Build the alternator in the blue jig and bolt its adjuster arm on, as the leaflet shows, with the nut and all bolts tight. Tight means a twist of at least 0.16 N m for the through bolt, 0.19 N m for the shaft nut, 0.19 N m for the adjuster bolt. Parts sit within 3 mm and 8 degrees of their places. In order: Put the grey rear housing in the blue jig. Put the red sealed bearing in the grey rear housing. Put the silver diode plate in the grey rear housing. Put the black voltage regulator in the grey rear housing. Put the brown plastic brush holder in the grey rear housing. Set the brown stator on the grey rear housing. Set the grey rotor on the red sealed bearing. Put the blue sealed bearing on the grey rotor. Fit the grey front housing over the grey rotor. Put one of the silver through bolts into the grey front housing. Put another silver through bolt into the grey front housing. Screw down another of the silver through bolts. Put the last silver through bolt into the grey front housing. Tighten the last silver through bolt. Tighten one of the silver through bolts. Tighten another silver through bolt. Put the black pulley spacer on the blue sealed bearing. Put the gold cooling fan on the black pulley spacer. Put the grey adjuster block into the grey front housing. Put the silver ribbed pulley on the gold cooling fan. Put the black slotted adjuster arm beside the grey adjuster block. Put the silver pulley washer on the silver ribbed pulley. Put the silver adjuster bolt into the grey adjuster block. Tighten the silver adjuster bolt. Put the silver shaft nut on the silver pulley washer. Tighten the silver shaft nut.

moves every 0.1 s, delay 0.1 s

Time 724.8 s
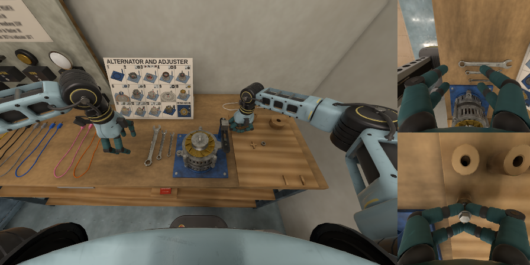C554 R552639352500600496600500500001t519493608i519510609m481506610r481494610e593561293 L437603313500600501501499600055t519535632i519464631m481465631r481535631e379543262 E500554

Rt500495500i500504500m500504500r500496500
Rt500489500i500511500m500512499r500488499
Rt500489500m500512499r500488499
Rt500493500
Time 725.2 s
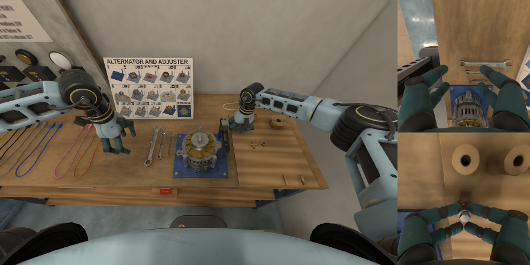C554 R552639352500600496600500500011t519488609i519515609m481510610r481490610e593561293 L437603313500600501501499600055t519535632i519464631m481465631r481535631e379543262 E500554

Ri500502500
Ri500498501
Ri500498500
hold
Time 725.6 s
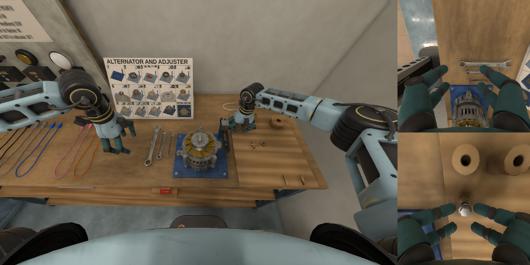C554 R552639352500600496600500500024t519481609i519521609m481519609r481481609e593561294 L437603313500600501501499600055t519535632i519464631m481465631r481535631e379543262 E500554

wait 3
R500499499500502500500
R500497499500505500500
R499494499500510500500
R498491500501516500500
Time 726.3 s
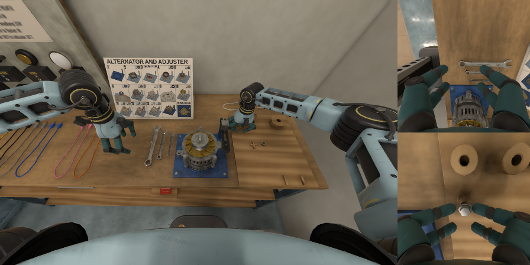C554 R552639352500600496600500497023t519481609i519520609m481520609r481480609e593561294 L437603313500600501501499600055t519535632i519464631m481465631r481535631e379543262 E500554

R497491500500521500500
R497493500500523500500
R496496500500524500500
R496498500500524500500
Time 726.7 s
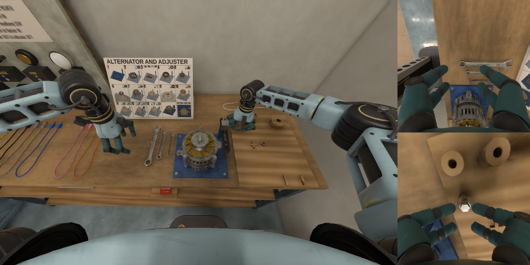C554 R551636352499600497597500474023t519481609i519520609m481520609r481480609e594560294 L437603313500600501501499600055t519535632i519464631m481465631r481535631e379543262 E500554

R497499500500522500500
R498500500500518500500
R499500500500512500500
hold
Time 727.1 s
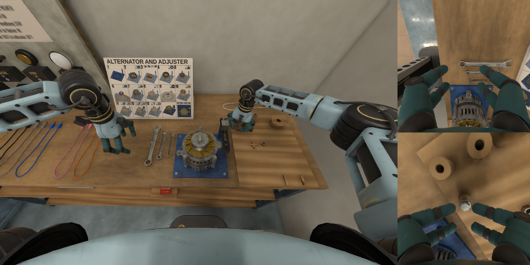C554 R549636353498600497588500452023t519481609i519520609m481520609r481480609e593560294 L437603313500600501501499600055t519535632i519464631m481465631r481535631e379543262 E500554

hold
hold
hold
R500499499500507500500
R500500499500513500500e499498500
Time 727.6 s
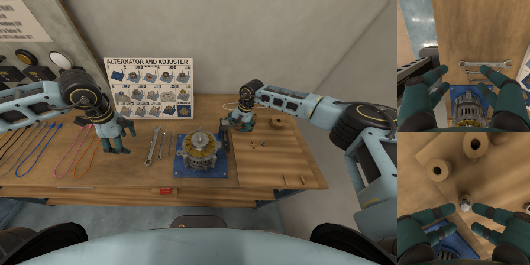C554 R549636353498600497586500449023t519481609i519520609m481520609r481480609e593560294 L437603313500600501501499600055t519535632i519464631m481465631r481535631e379543262 E500554

R500500499500512500500
hold
R501500499500503500500
hold
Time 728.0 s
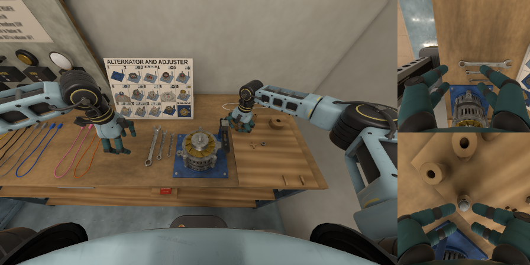C554 R549637353498600497579500439023t519481609i519520609m481520609r481480609e593560294 L437603313500600501501499600055t519535632i519464631m481465631r481535631e379543262 E500554

hold
R500499499
R500499499t500504501i500495500m500495500r500505500
hold
Rt500505500i500495500m500495500r500505500
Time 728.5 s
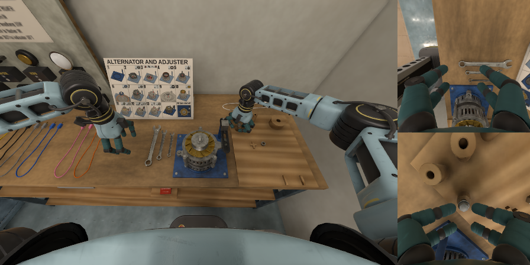C554 R549637353498600497579500439019t519483609i519518609m481518609r481482609e593560294 L437603313500600501501499600055t519535632i519464631m481465631r481535631e379543262 E500554

Rt500505500i500495500m500495500r500505500
Rt500505500i500495500m500495500r500505500
Rt500505500i500495500m500495500r500505500
Rt500499500i500501500m500495500r500505500
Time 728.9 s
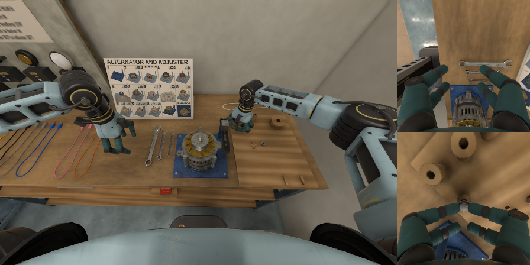C554 R549637353498600497579500439009t519488610i519513609m481512609r481488609e593560294 L437603313500600501501499600055t519535632i519464631m481465631r481535631e379543262 E500554

Rt500499499m500495500r500505500
Rm500495500r500505500
Rt500501499i500499499m500499500r500501500
Rt500503499i500496498m500499498r500501498
Rt500504497i500493496m500497496r500503496
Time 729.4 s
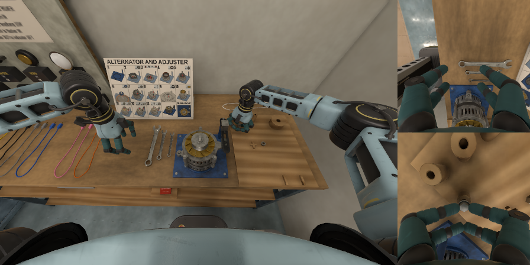C554 R549637353498600497579500439010t519488609i519514609m481507609r481493609e593560294 L437603313500600501501499600055t519535632i519464631m481465631r481535631e379543262 E500554

Rt500505497i500492495m500495495r500505495
Ri500493496
Rr500504498
Rm500496498
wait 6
R501498499
R501496499
R500494499
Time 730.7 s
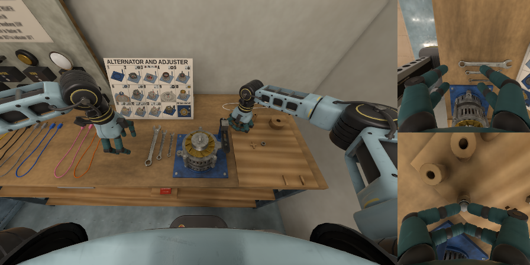C554 R549636353498600497579500439008t519488608i519513609m481506607r481494608e593560294 L437603313500600501501499600055t519535632i519464631m481465631r481535631e379543262 E500554

R500492499
R500491499
R501492499
R501494499
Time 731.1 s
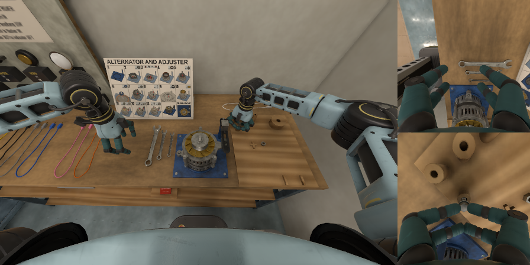C554 R549634353498600497579500439008t519488608i519513609m481506607r481494608e593559294 L437603313500600501501499600055t519535632i519464631m481465631r481535631e379543262 E500554

hold
hold
hold
R500497499
R500494499
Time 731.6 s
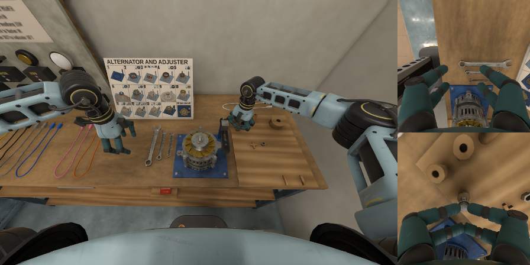C554 R549633353498600497579500439008t519488608i519513609m481506607r481494608e593559294 L437603313500600501501499600055t519535632i519464631m481465631r481535631e379543262 E500554

R500488499
R501483498
R501477497500498500500
R501473495500495500500
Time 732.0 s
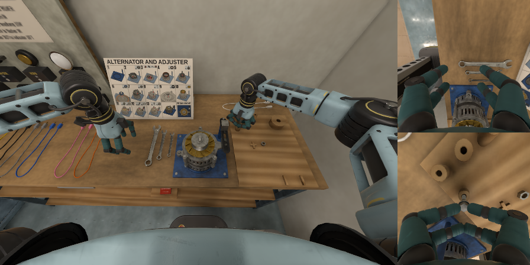C554 R549629353498600497579500439008t519488608i519513609m481506607r481494608e594557294 L437603313500600501501499600055t519535632i519464631m481465631r481535631e379543262 E500554

R499469489500490500500
R498467481500485500500
R497467474500481500500
R496469470500479500500
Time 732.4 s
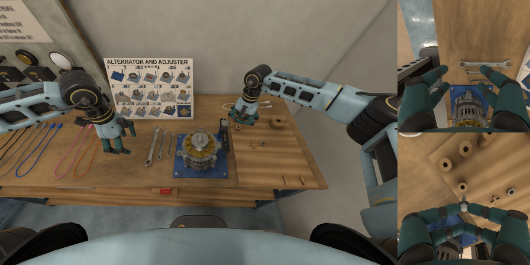C554 R549619349498600497586500449008t519488608i519513609m481506607r481494608e597553292 L437603313500600500501500600055t519535632i519464631m481465631r481535631e379543262 E500554

R495471468499479500500
R494473467499479500500
R494474465499478500500
R493476464499478500500
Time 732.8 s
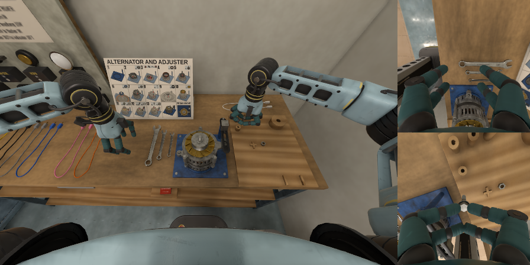C553 R547610339499600498595500470008t519488608i519513609m481506607r481494608e603549288 L437603313500600500501500600055t519535632i519464631m481465631r481535631e379543262 E500554

R491478464499478500500e510489491
R490481465499478500500
R488484466499478500500
R485487467499479500500
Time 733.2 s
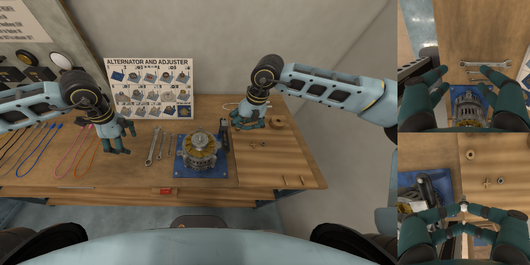C553 R544603328500600497600500495008t519488608i519513609m481506607r481494608e606546285 L437603313500600500501500600055t519535632i519464631m481465631r481535631e379543262 E500554

R480490468499479500500
R476492469499478500500
R474494473499478500500
R475496479499478500500
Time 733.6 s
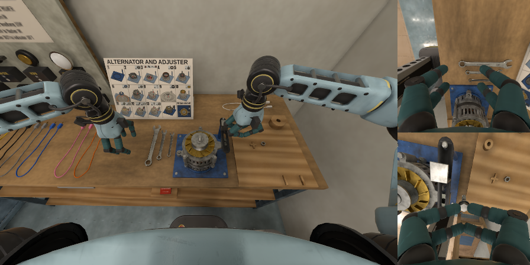C553 R537599318501600497598500519008t519488608i519513609m481506607r481494608e606545285 L437603313500600500501500600055t519535632i519464631m481465631r481535631e379543262 E500554

R479500486500479500500
R483505492500481500500
R488507496500484501500
R492506498500489501500
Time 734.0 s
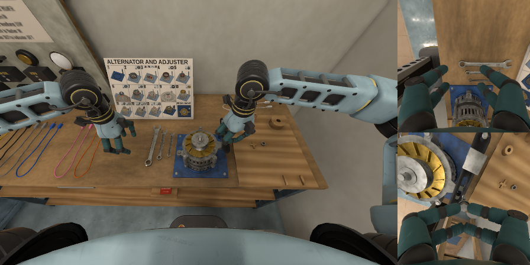C553 R530600314502600497591500542008t519488608i519513609m481506607r481494608e602544289 L437603313500600501501499600055t519535632i519464631m481465631r481535631e379543262 E500554

R496503498500493501500
hold
R500500498500499500500
hold
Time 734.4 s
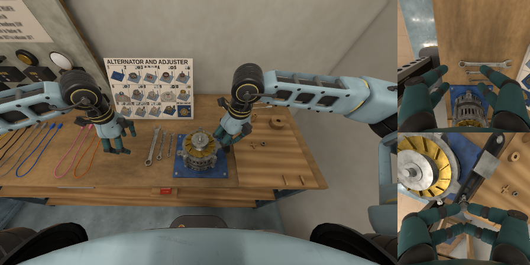C553 R529601314501600497587500549008t519488608i519513609m481506607r481494608e600545290 L437603313500600501501499600055t519535632i519464631m481465631r481535631e379543262 E500554

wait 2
R501501499
R501501498
R501502498
R500503498
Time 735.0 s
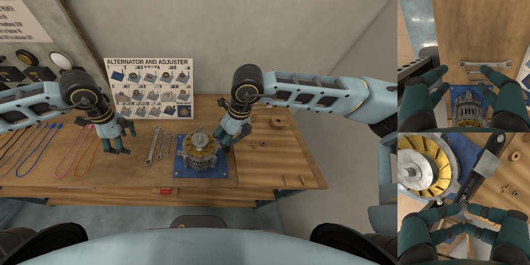C553 R529601313501600497587500549008t519488608i519513609m481506607r481494608e600545290 L437603313500600501501499600055t519535632i519464631m481465631r481535631e379543262 E500554

R500505499
R500505499
R501506499
R501507499
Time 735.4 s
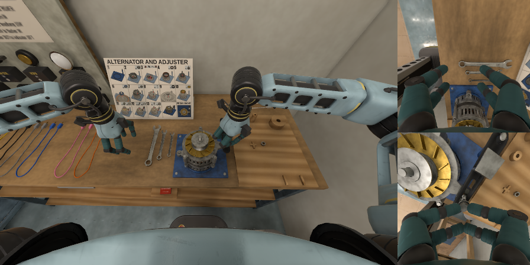C553 R529603313501600497587500549008t519488608i519513609m481506607r481494608e600546290 L437603313500600501501499600055t519535632i519464631m481465631r481535631e379543262 E500554

R501507498
R501507499
R500506499
R500505499
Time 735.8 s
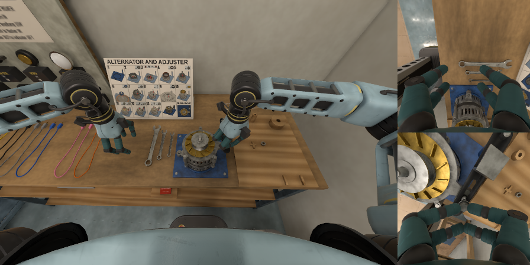C553 R529606313501600497587500549008t519488608i519513609m481506607r481494608e600547290 L437603313500600501501499600055t519535632i519464631m481465631r481535631e379543262 E500554

R500505499
R501504499
hold
hold
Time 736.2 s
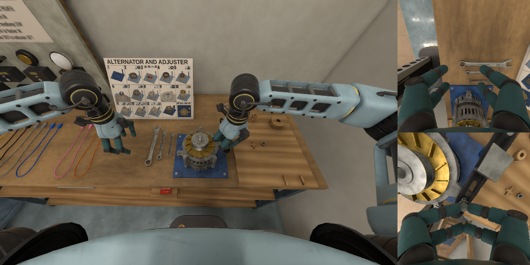C553 R529607313501600497587500549008t519488608i519513608m481506607r481494608e600548290 L437603313500600501501499600055t519535632i519464631m481465631r481535631e379543262 E500554

hold
R501501498
R501501497
hold
hold
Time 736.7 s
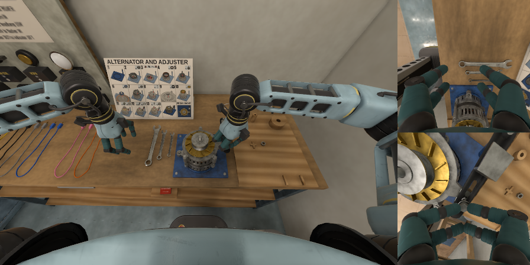C553 R529607313501600497587500549008t519488608i519513608m481506607r481494608e601548290 L437603313500600501501499600055t519535632i519464631m481465631r481535631e379543262 E500554

R500502499
hold
hold
hold
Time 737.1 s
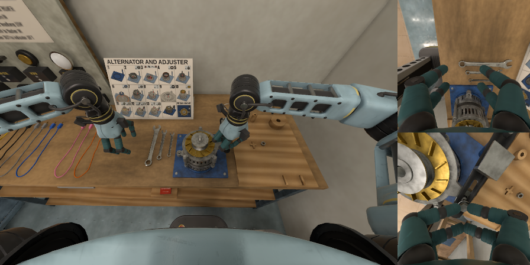C553 R529607313501600498587500549008t519488608i519512608m481506607r481494608e600548290 L437603313500600501501499600055t519535632i519464631m481465631r481535631e379543263 E500554

R501500499
R501498499
R500496499
R500495499
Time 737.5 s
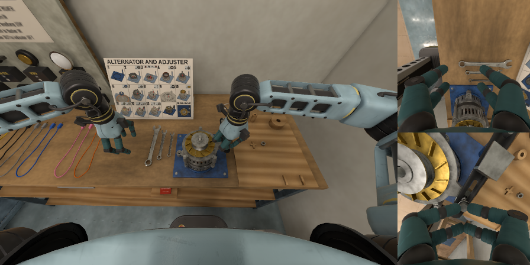C553 R529607313501600497587500549008t519488608i519513608m481506607r481494608e600548290 L437603313500600500501499600055t519535632i519464631m481465631r481535631e379543262 E500554

hold
hold
hold
hold
hold
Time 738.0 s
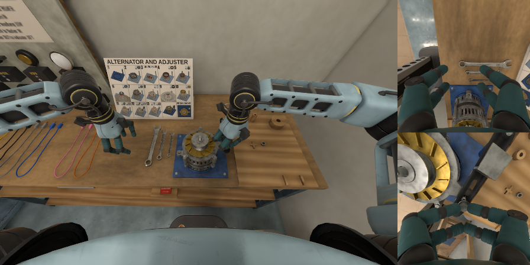C553 R529606313501600497587500549008t519488608i519513609m481506607r481494608e600547290 L437603313500600501501499600055t519535632i519464631m481465631r481535631e379543262 E500554

R501501499
R501502499
R501503499
R500503499
R500504499e498497501
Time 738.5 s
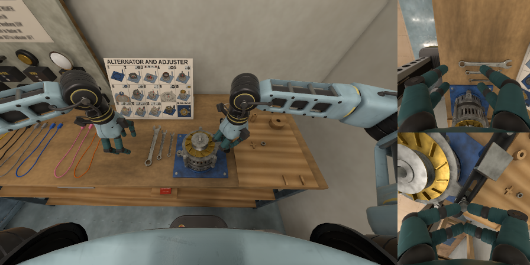C553 R529607313501600497587500549008t519488608i519513609m481506607r481494608e600548290 L437603313500600501501499600055t519535632i519464631m481465631r481535631e379543262 E500554

Re498497501
R501502499
hold
hold
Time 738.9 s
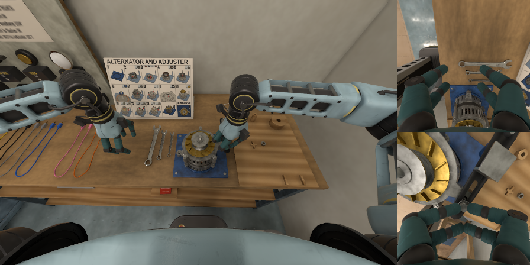C553 R529607313501600497587500549008t519488608i519513609m481506607r481494608e600547290 L437603313500600501501499600055t519535632i519464631m481465631r481535631e379543262 E500554

hold
R501501499500496499500
R502502500500491499500
R502503500500485500500
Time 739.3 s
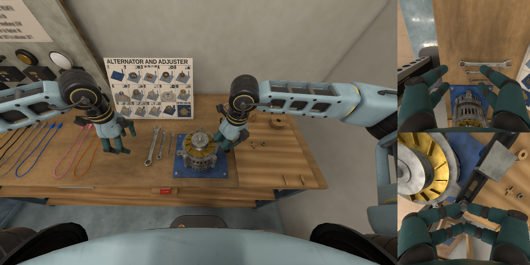C553 R529608313502600497586500551008t519488608i519513609m481506607r481494608e600547290 L437603313500600501501499600055t519535632i519464631m481465631r481535631e379543262 E500554

R503504501500481500500
R503505501500478500500
R503505502500478500500
R503505501500480500500
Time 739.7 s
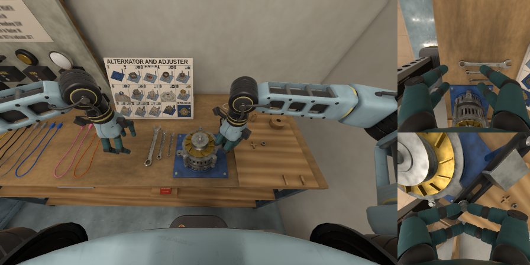C553 R529609314503600497574500568008t519488608i519513609m481506607r481494608e600547290 L437603313500600501501499600055t519535632i519464631m481465631r481535631e379543262 E500554

R502504501500484500500
R502502500500490500500
hold
R501500500500498500500
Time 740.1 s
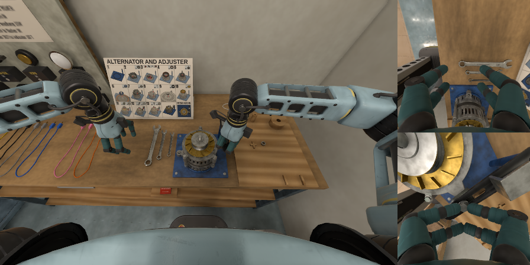C553 R530610314503600498561500579008t519488608i519513609m481506607r481494608e600548290 L437603313500600501501499600055t519535632i519464631m481465631r481535631e379543262 E500554

hold
Ri500494497
R500500499
R500500499500504500500
R499500498500512500500
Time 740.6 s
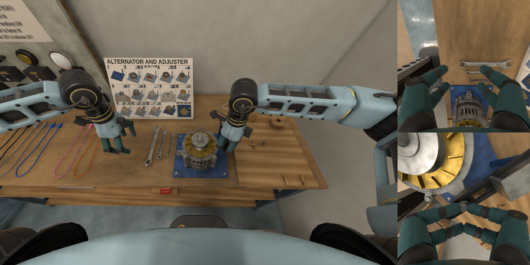C553 R530610315503600498560500580008t519488609i519512609m481506607r481494608e600548290 L437603313500600501501499600055t519535632i519464631m481465631r481535631e379543263 E500554

R498500496500524500500
R496500495500538500500
R494501494500549500500
R492501495500555500500
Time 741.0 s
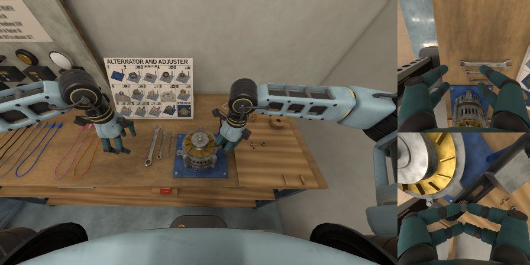C553 R529610314503600497577500564008t519488609i519512609m481506607r481494608e600548291 L437603313500600501501499600055t519535632i519464631m481465631r481535631e379543262 E500554

R491501496500557500500e496499503
R491501497500558500500
R491501499500558500500
R491501500500558500500
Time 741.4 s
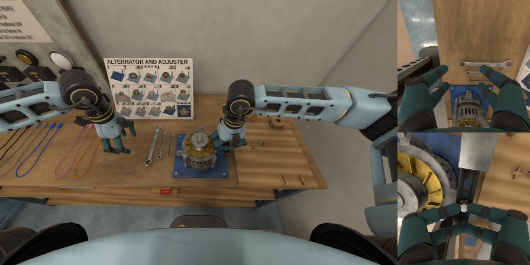C553 R527611313500600496600500506008t519488608i519513609m481506607r481494608e599549291 L436603313500600501501499600055t519535632i519464631m481465631r481535631e379543262 E500554

R491501502500558500500
R492501503500558500500
R493501504500552500500
R495501504500542500500
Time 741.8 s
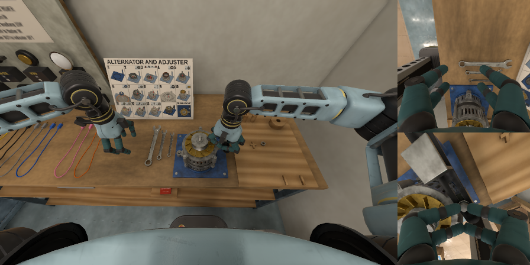C553 R524611314498600497582500443008t519488608i519513609m481506607r481494608e597550292 L437603313500600501501499600055t519535632i519464631m481465631r481535631e379543262 E500554

R497501503500529500500
hold
hold
hold
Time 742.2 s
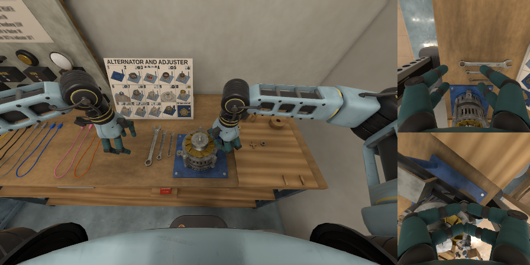C553 R522611315498600498554499416008t519488608i519513609m481506607r481494608e596550293 L437603313500600501501499600055t519535632i519464631m481465631r481535631e379543262 E500554

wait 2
Rt500502499i500497499m500498499r500502499
Rt500500501i500500501m500499500r500499500
Rt500498500i500502500m500502500r500498500
Rt500495500i500504500m500504500r500496500
Rt500495500i500505500m500505500r500496500
